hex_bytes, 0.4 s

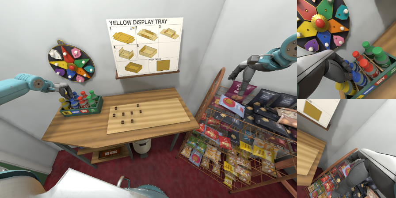R 381 257 355, 0 100 0, 26 0 96, 96, tips 15 -12 123, 21 106 124, 4 106 125. L -519 440 478, 0 100 3, 12 3 -99, 3, tips 14 -36 125, 21 -54 125, 4 -55 125. Base. Camera 595, 0 69 72, 100 0 0

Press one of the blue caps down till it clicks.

8008008008008008000008008008008008008008008008008057DD740800800800F6E7FF7EB8047FD7EB800800801811800800800
